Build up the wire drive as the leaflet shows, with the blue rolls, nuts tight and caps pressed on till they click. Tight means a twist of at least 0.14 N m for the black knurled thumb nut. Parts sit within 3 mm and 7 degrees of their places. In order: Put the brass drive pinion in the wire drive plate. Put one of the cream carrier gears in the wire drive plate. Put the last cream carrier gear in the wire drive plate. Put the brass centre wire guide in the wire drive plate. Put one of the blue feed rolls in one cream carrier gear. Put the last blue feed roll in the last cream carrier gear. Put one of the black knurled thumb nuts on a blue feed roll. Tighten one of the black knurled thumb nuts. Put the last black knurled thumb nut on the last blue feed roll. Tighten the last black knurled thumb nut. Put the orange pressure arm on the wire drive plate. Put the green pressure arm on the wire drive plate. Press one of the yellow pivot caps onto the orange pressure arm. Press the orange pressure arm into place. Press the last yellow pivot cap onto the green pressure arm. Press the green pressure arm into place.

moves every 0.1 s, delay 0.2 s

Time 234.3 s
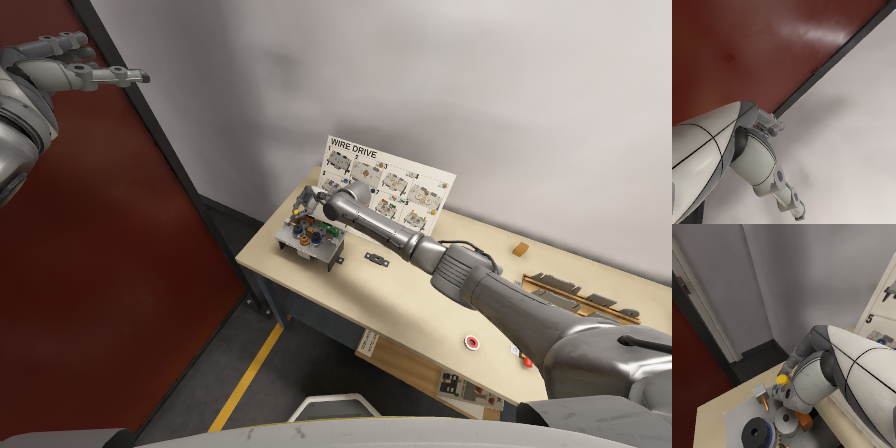C551 R468665394433572480471499596002t516537633i518561635m507548568r488547560e563616310 L421536352551510585585507448104t509510633i525388635m506387635r489387631e350569259

Rt505535483
R504492500t505535483
R504492500t505535483i507465480
Rt503526489i505473486
R504491500t501509497i501490496
R504490500t500499500i500501500
hold
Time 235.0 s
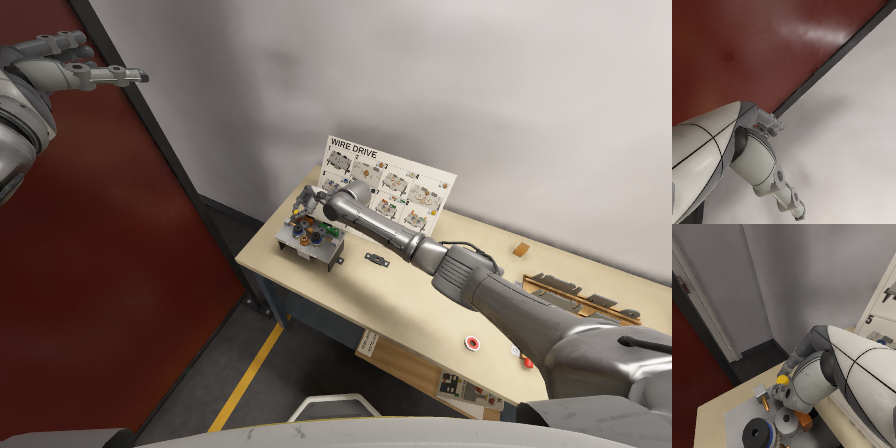C551 R468665393434572480471499596002t516537633i518562635m507548568r488547560e564616309 L421536351551510585585507448104t509510633i525388635m506387635r489387631e350569258

R503489500
R504485498500503500500t500501499i500499499
R507479495500506500500t500498499i500501499
R519480485500512499500t499494500i499507500m500500502r500498504
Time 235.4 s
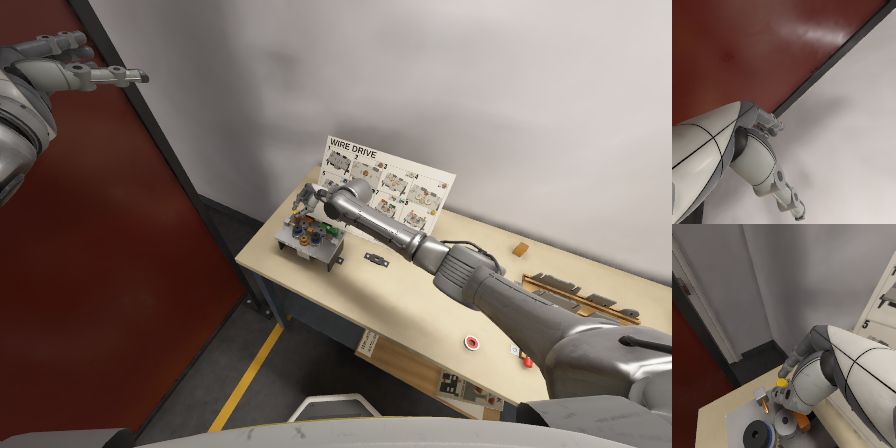C551 R468662394433572481471499596006t516534633i517565636m507548568r488547560e564616310 L421536351551510585585507448104t509510633i525388635m506387635r489387631e349569258

R533485476500516499500t498491501i499511501m500499508r500499505
R543491470500519499500t498489502i499513501m499500506r500499506
R548494469500520500500t498489501i499512500m499500503r501499506
R548498470500520499500i500509500m500498504r501499505
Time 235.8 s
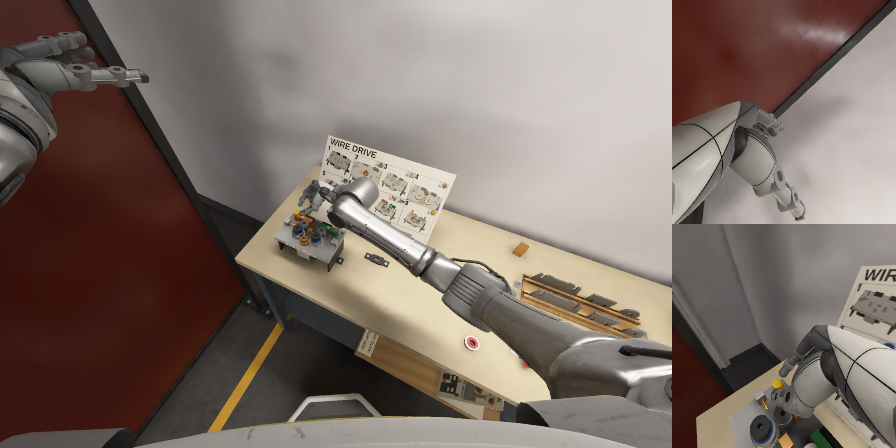C551 R475655389432573491486499599013t515530633i517570635m507548570r488545563e570624299 L421536351551510585585507448104t509510633i525388635m506387635r489387631e350569258

R548500471499520499500m500498505r500498504e510523450
R547501472499520499500m500500505r500499502
R548501473499519499500t500499500m500501503
R549501473499519499500
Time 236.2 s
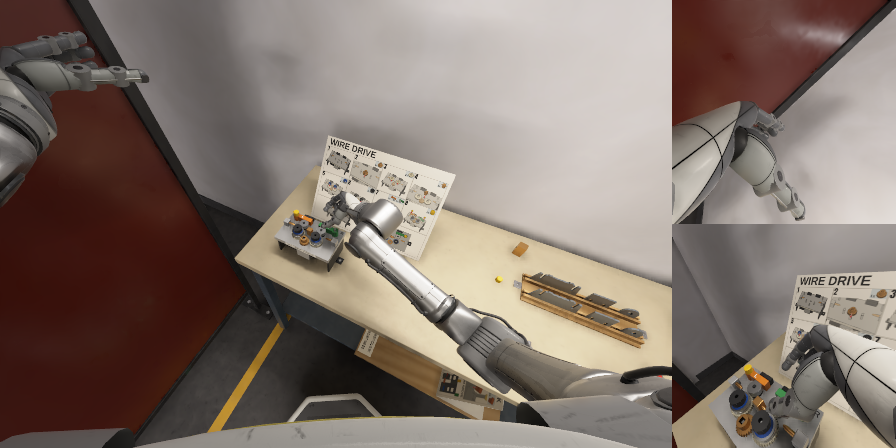C551 R495653378433574510514499599028t513519634i516583635m507546577r489544570e575636278 L421536351551510585585507448104t509510633i525388635m506387635r489387631e349569258

R549502473499520499500
R548502474500520499500e497509456
R549503475499520498500e497506459
R549503476499520498500e499504463
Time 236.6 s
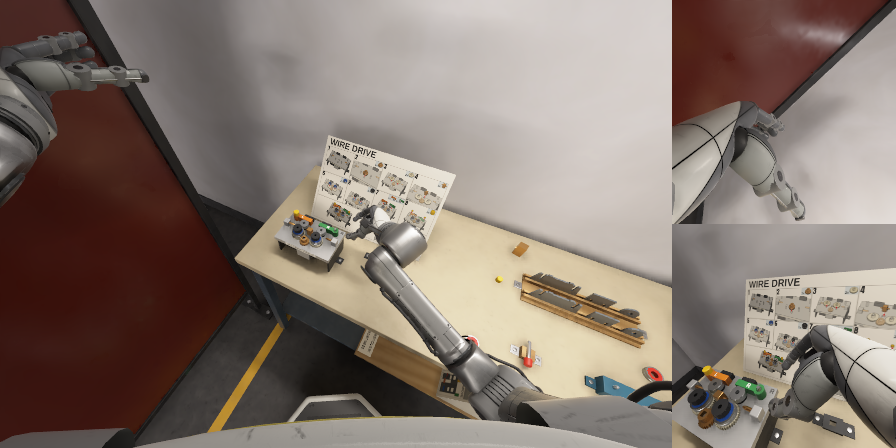C551 R515653369440575527541500591030t513519634i517583635m507547580r489544571e576643257 L421536352551510585585507448104t509510633i525388635m506387635r489387631e349569258

R549503477499520499500e505501468
R549504478499520499500e510499472
R550504479499520499500e505499474
R550505479498520499500
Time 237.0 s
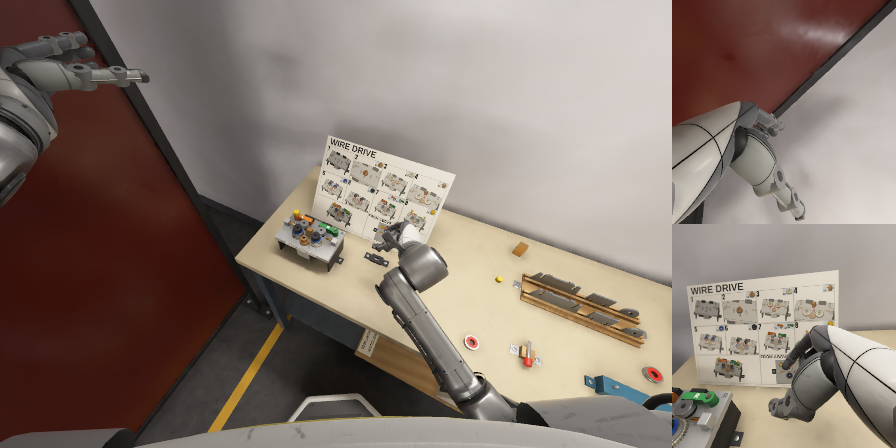C551 R535654360451576542565500576030t513519634i517583635m507547580r489544571e577644242 L421536352551510585585507448104t509510633i525388635m506387635r489387631e349569259

R550506480498520499500
R550506481499520499500e500498481
R550507482499520499500e508497486
R551507484498520499500e510497490
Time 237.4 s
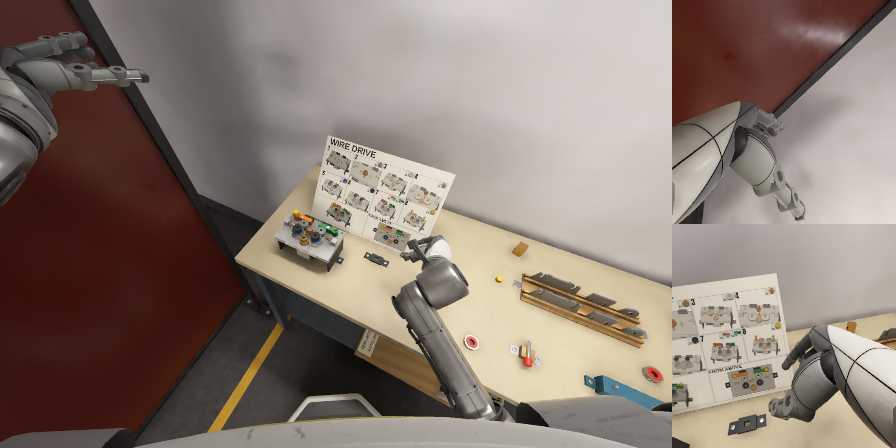C551 R556656352465577553583500555030t513519634i517583635m507547580r489544571e577644231 L421536352551510585585507448104t509510633i525388635m506387635r489387631e349569259

R551508485498520500500e504498493
R551508486498520500500e499499495
R551510487498520499500e496501498
R551511489498520499500e495502502
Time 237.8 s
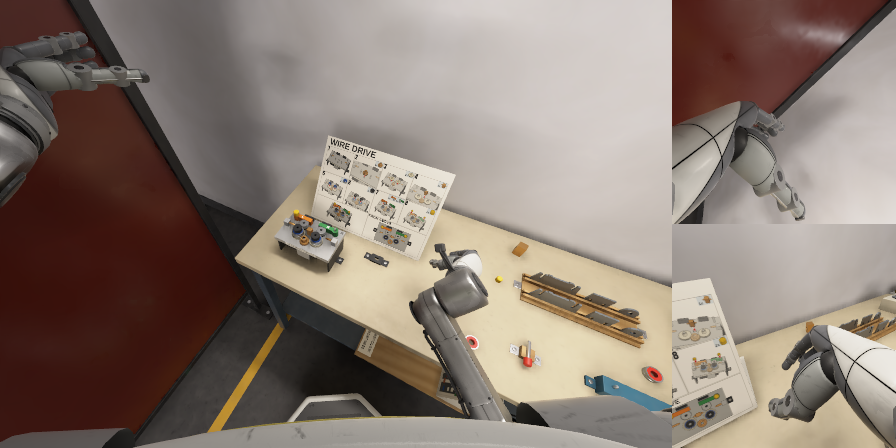C551 R577659346481578559595501530030t513519634i517583635m507547580r489544571e580643225 L421536352551510585585507448104t509510633i525388635m506387635r489387631e349569259

R551513491498520500500e496502507
R551515494499521500500e497502512
R550518495499521500500e498502516
R547521498498520500500e501502520
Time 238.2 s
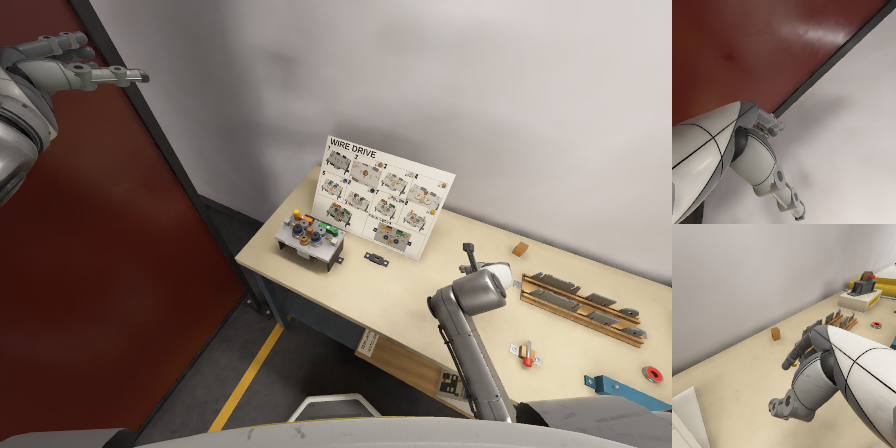C551 R598663342497580560600501503030t513519634i517583635m507547580r489544571e579643225 L421536352551510585585507448104t509510633i525388635m506387635r489387631e349569259

R544524500498520500500e508500524
R536527502498520500500e509499527
R527528503498519500500e502500529
R516526502499513500500e497501521
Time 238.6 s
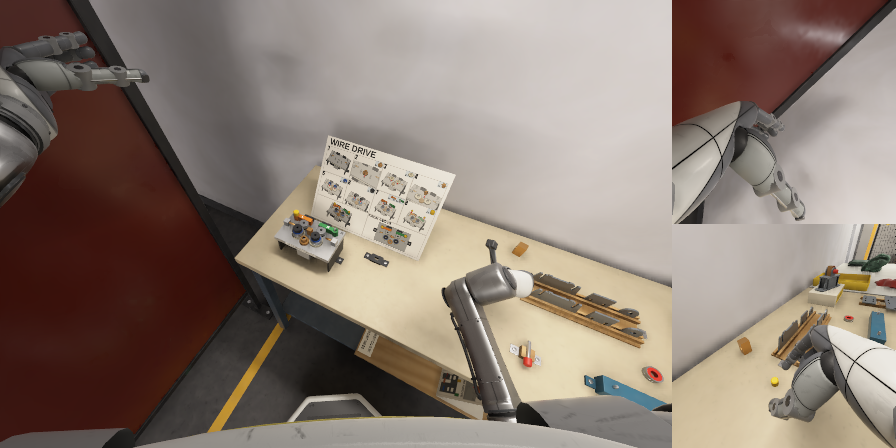C551 R618671341514581557597501475030t513519634i517583635m507547580r489544571e580643232 L421536352551510585585507448104t509510633i525388635m506387635r489387631e349569259

R508521501
R503512499
hold
hold
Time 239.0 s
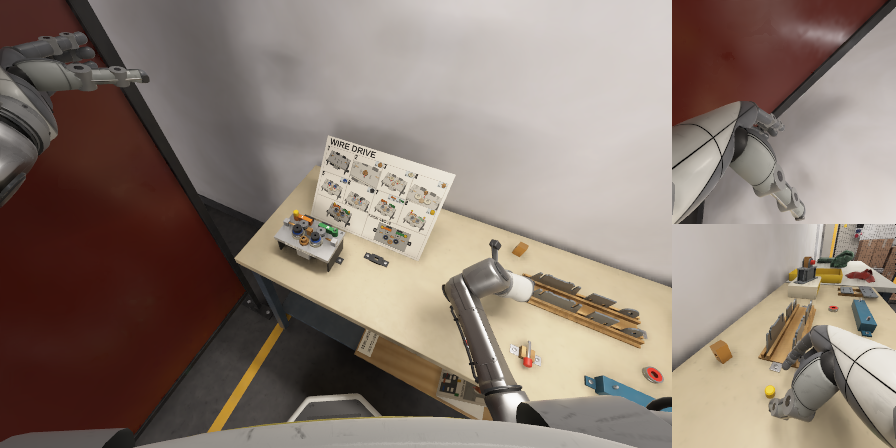C551 R627682341524582553590501457030t513519634i517583635m507547580r489544571e581643239 L421536352551510585585507448104t509510633i525388635m506387635r489387631e349569258

hold
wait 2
R500500499
R500500500
hold
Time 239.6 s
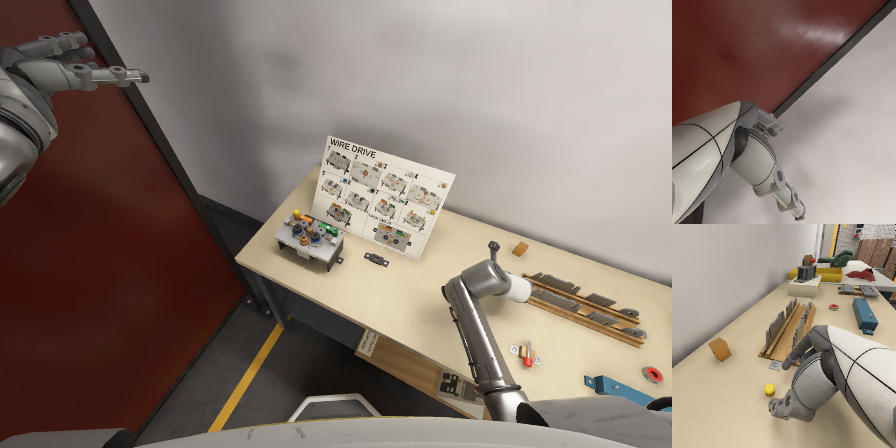C551 R627683342524582553590501457030t513519634i517583635m507547580r489544571e581643240 L421536352551510585585507448104t509510633i525388635m506387635r489387631e349569259

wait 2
R502505502t501503500i500497500
R503509506t501505500i500495500
R504511507i500495500
R504510506t501504500i500495500
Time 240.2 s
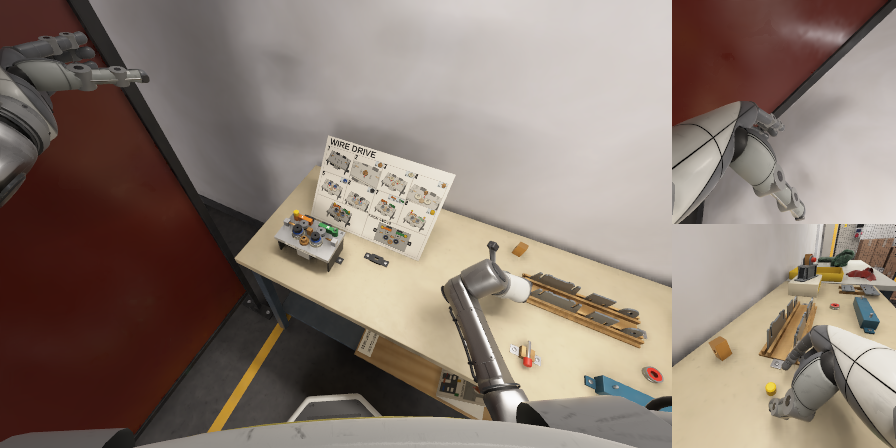C551 R627684342524582553590501457029t513519634i517583635m507547580r489544571e580643240 L421536352551510585585507448104t509510633i525388635m506387635r489387631e349569259

R503509505t501504500i500495500
R503507504i500495500
R502505503t501504500i500495500
R502503501t501504500i500495500
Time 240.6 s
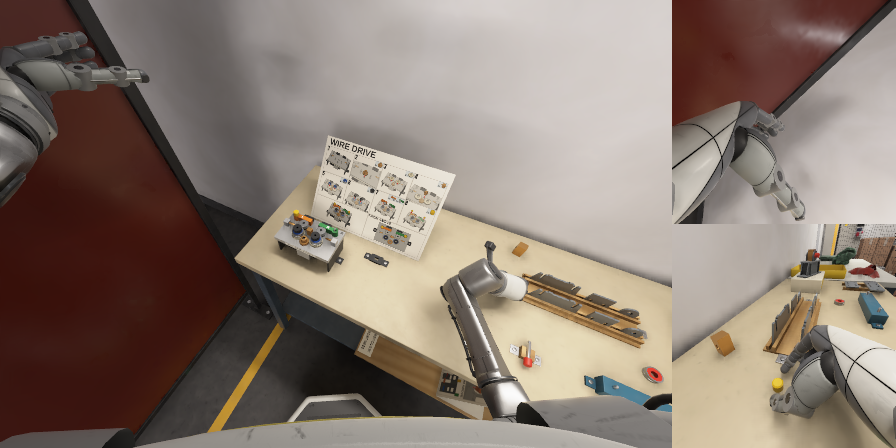C551 R628689346524582552590501457019t514525634i517575636m507547580r489544571e581643244 L421536352551510585585507448104t509510633i525388635m506387635r489387631e349569259

R501502500i500495500
Rt501504500i500495500
Rt501504500i500495500
Rt501504500i500494500
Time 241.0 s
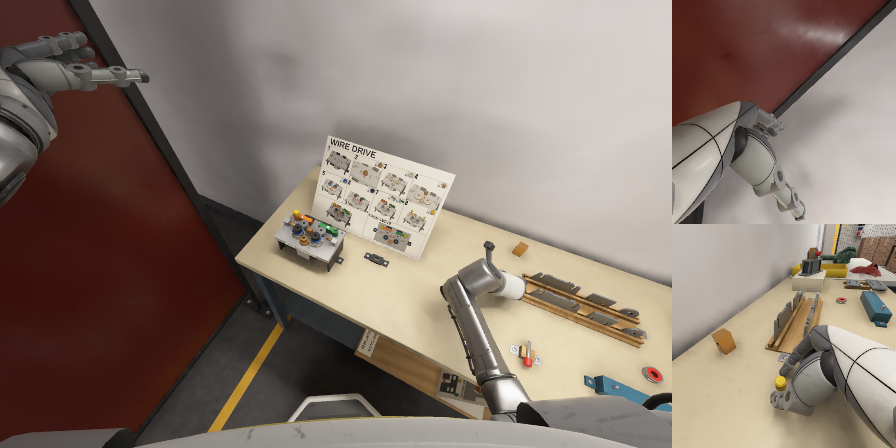C551 R628690347524582553590501457013t515529634i517569636m507547580r489544571e581643245 L421536352551510585585507448104t509510633i525388635m506387635r489387631e349569259

Rt501504500i501494500
Rt501504500i501494500
Rt500503499i500496499
Rt501509497i501491496m500500498r500500499
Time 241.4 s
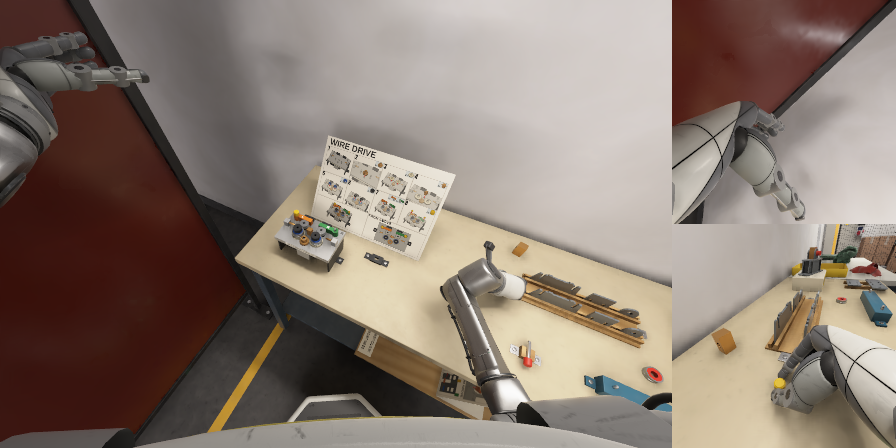C551 R628690347524582553591501457007t515532634i517564636m507547580r489544571e581643245 L421536352551510585585507448104t509510633i525388635m506387635r489387631e349569259

Rt501516495i502485494m500500496r500500497
R501501499t502518495i503484494
R501499499t502518495m500500497r500500497
R500489499t502517495m500500497r500500497
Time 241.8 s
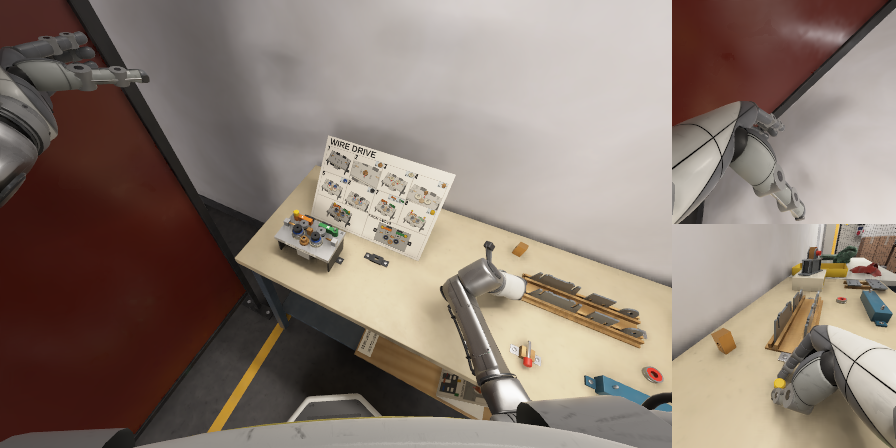C551 R628690347524582553590501457005t516532634i517561635m507547577r489544569e581643245 L421536352551510585585507448104t509510633i525388635m506387635r489387631e349569259

R496478498500498500500t501514496i502487495m500500497r500500497e503500496
R485472494500492500500t501509498i501492497m500500497r500500497e505500484
R474472491500485500500t501511497i501490496m500500497r500501497
R464474491500481500500t501513497i501488496m500500497r500501497
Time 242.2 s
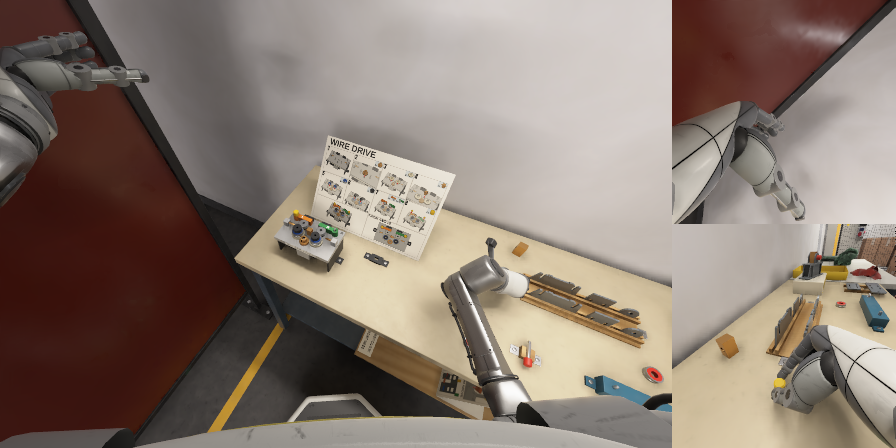C551 R628686346523582553591501458005t516533634i518562635m507547574r489544566e581643244 L421536352551510585585507448104t509510633i525388635m506387635r489387631e349569258

R459478493500480500500t501514496i502486495m500500497
R456482496500480500500t502516495i503485494m500500497r500501498e503498478
R454484499500480501500t502517495i503484494m500501498e505497482
R454486501500480501500t502517495m500501498r500501499e505497487
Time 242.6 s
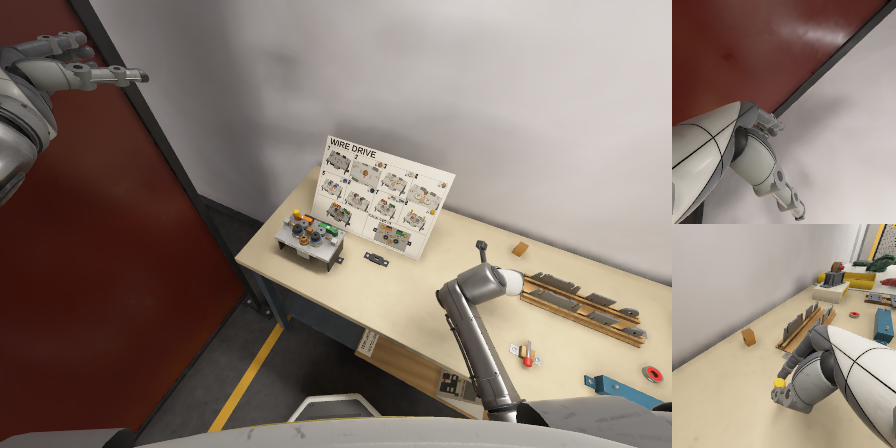C551 R611674343509582557599501484005t516533634i517562635m507547570r489545562e582643233 L421535352551510585585507448104t509510633i525388635m506387635r489387631e349569259

R454487503501480501500t501517495r500501499e504498491
R454488505501480500500t502516495e505498495
R454488506500480500500t502516495e506499500
R454488508500480501500t502516495e506499505
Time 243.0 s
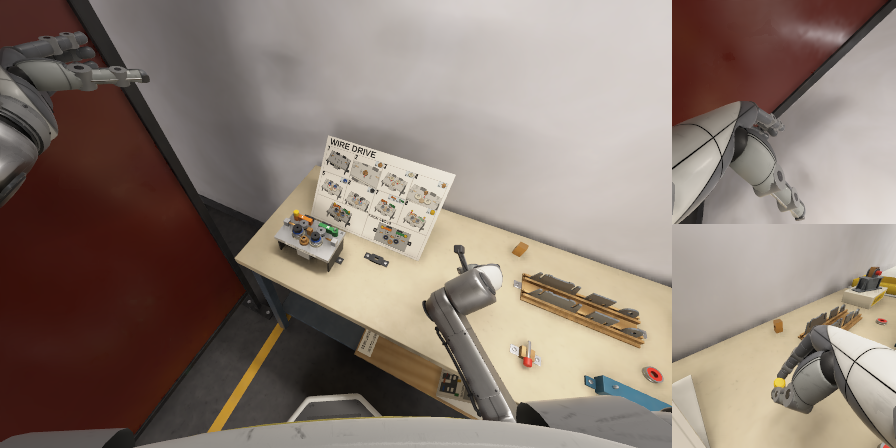C551 R592669344493582557599501512005t516533634i518562635m507548568r489546560e583642227 L421536352551510585585507448104t509510633i525388635m506387635r489387631e349569259

R454489510500480501500t502516495e507499509
R454489512501480501500t502516495e507499513
R455490513501479501500t502516495e507499517
R455490514500479501500t502516495e507499521
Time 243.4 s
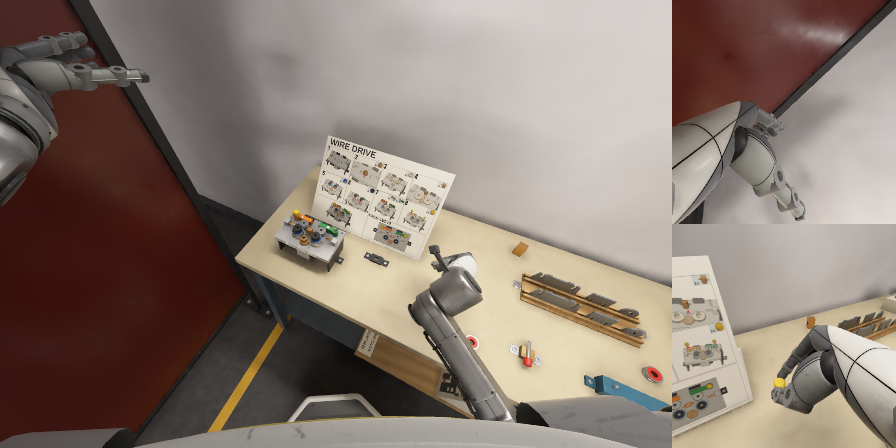C551 R572664348478582553592501538005t516533634i518562635m507548568r489546560e585642229 L421536352551510585585507448104t509510633i525388635m506387635r489387631e349570259

R455490515500480501500e507499525
R455490516500480501500e506499529
R455491517500480501500e506498532
R455491518500480501500e505496534
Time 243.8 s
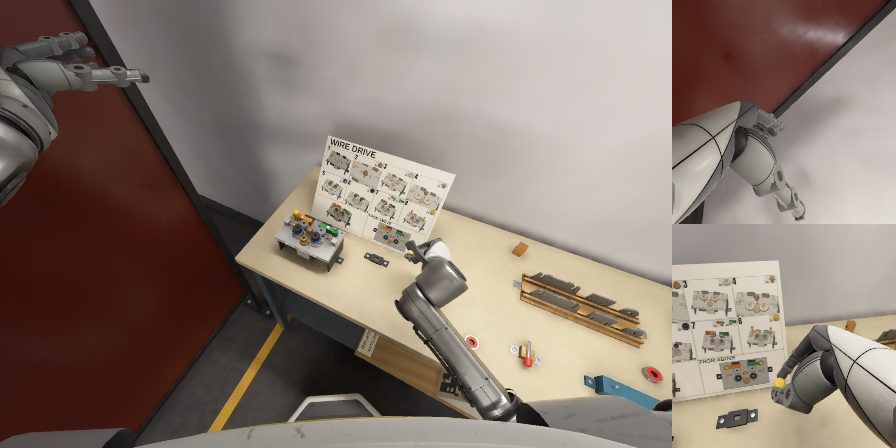C551 R552661353464582544578501562005t516533634i518562635m507548568r489546560e588641236 L421536352551510585585507448104t509510633i525388635m506387635r489387631e349569259

R455491519500480501500e504495537
R456492520500480501500
R457492522500480501500
R457493523500480501500
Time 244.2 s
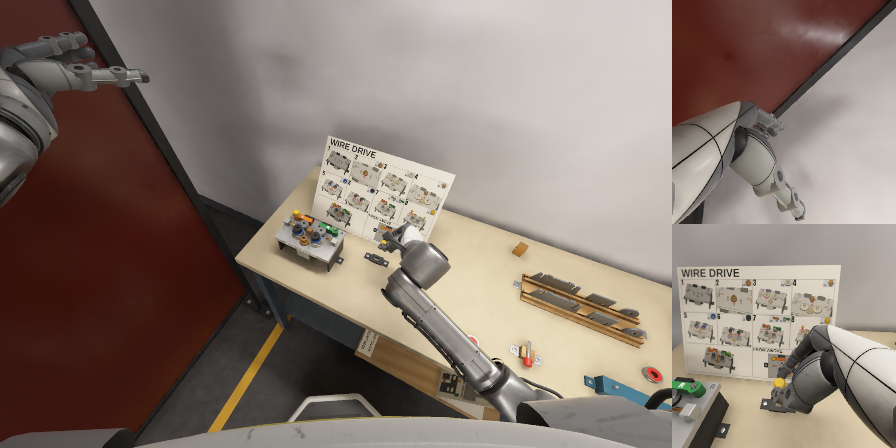C551 R533657360453582532558501581005t516533634i518562635m507548568r489546560e589640250 L421536352551510585585507448104t509510633i525388635m506387635r489387631e349569259

R457494523501480501500e500488546
R458496523501480501500
R461498523500480501500
R467501521500480501500
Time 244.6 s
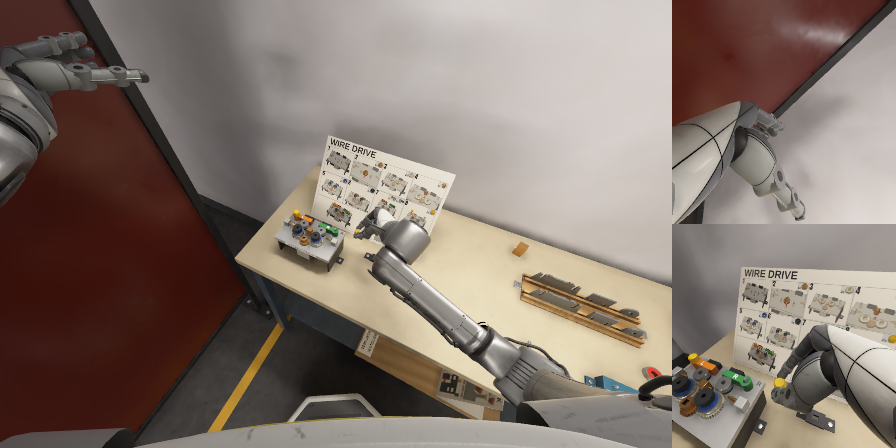C551 R514655369445582518533501594005t516533634i518562635m507548568r489546560e589637267 L421536352551510585585507448104t509510633i525388635m506387635r489387631e349569259

R473504518500480500500
R484509512500483500500
R493511507500488501500
R499508502500493501500
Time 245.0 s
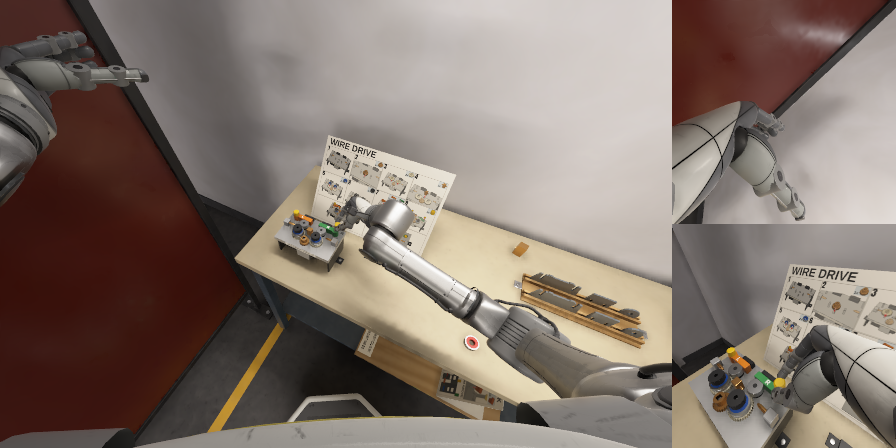C551 R501657376442582502506502600005t516533634i518562635m507548568r489546560e588630283 L421536352551510585585507448104t509510633i525388635m506387635r489387631e349569258

R501502501
Rt503514496i502487495
Rt502509498i501492498
hold
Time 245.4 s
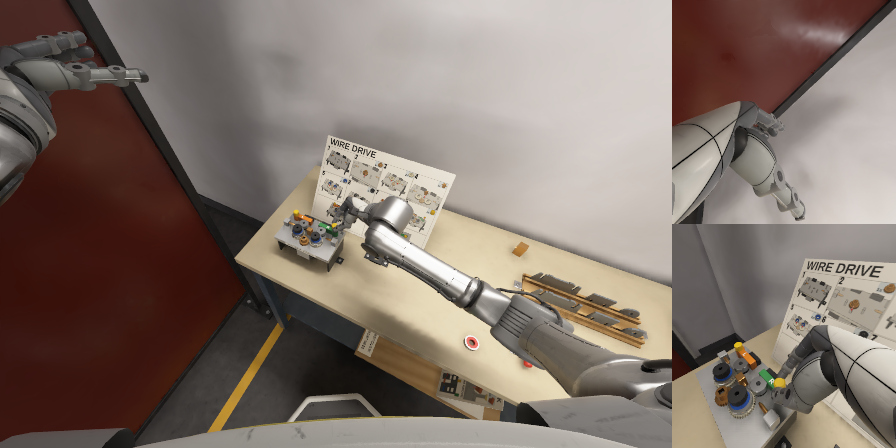C551 R500660377442581497497502600005t516533634i518562635m507548568r489546560e590627288 L421535351551510585585507448104t509510633i525388635m506387635r489387631e349569258

R502501500t503515496i502485495m500500501r500500501
R502502500501500499500t503517494i502482492
R502504499t503519494i503480492
R501504499m500500499
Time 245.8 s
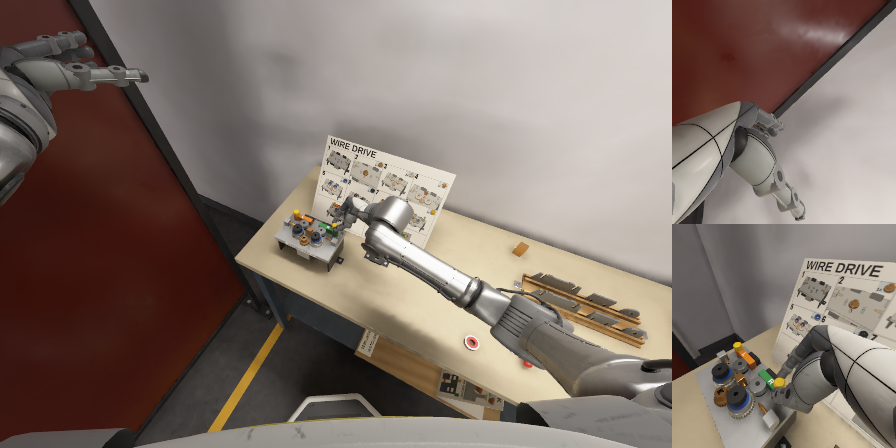C551 R500660378442581497497502600005t516534634i518563636m507548568r489546561e590627288 L421536351551510585585507448104t509510633i525388635m506387635r489387631e349569258

R501504499r500500499
R501504499
R501506499
R501508499
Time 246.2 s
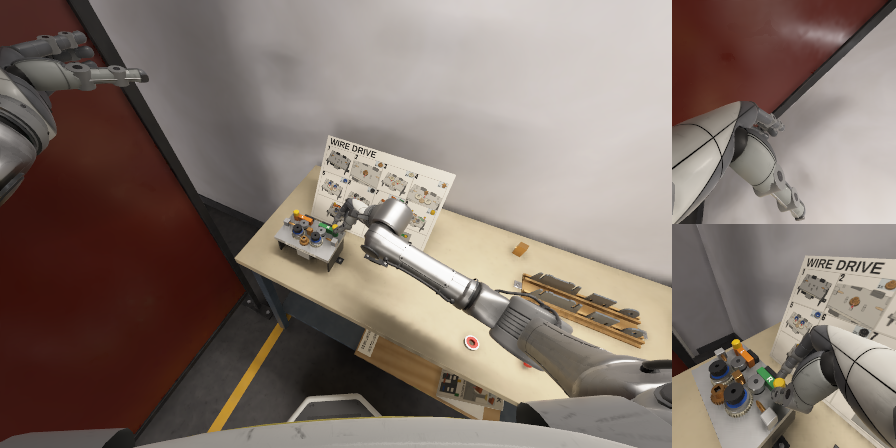C551 R500662378443582497497501600005t516533634i519562636m507548568r489546561e590627287 L421536351551510585585507448104t509510633i525388635m506387635r489387631e349569258

R501508499t504520494
R501510499t504524492i502478491
R501510500t505528490i504474488
R500510500t506531487i501470485
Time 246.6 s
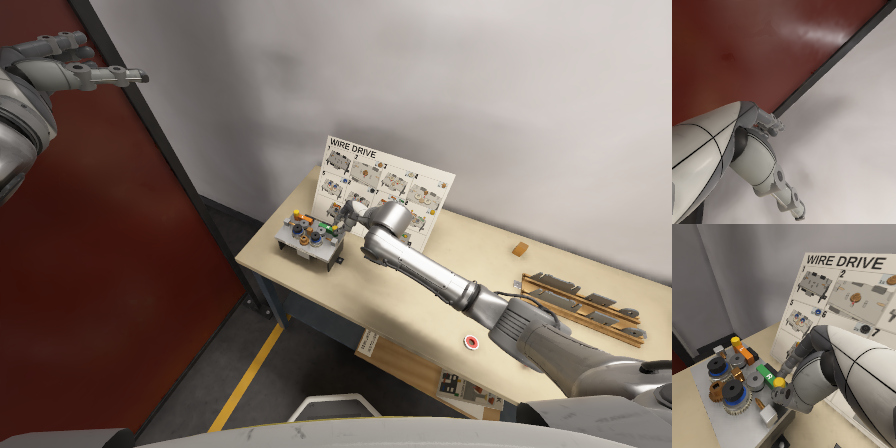C551 R500664378442582498497501600005t516534634i519561636m507548568r489546560e589628287 L421535352551510585585507448104t509510633i525388635m506387635r489387631e349569259

Rt506535485i498468482
Rt507538482i505465480
R501503499t508540481i507464480
R501499499t508540481
